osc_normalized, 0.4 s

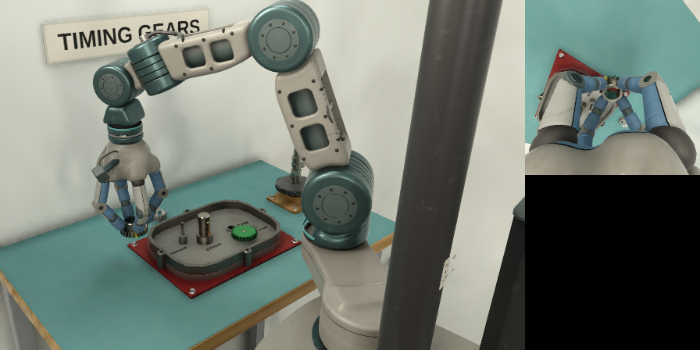R 522 68 117, 0 0 -100, 95 -30 0, 30, tips 0 -25 157, 25 0 157, 0 24 157, -25 0 158. Base. Camera -212 579 616, 58 -70 -42, -76 -65 3

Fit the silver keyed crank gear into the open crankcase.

[-0.059, -0.216, 0.081, 0.001, -0.002, 0.785, 0.81, 0.000, 0.000, 0.000, 0.000, 0.000, 0.000, 0.000, 0.000, 0.000, 0.000, 0.000, 0.000, 0.000, 0.000, 0.000]
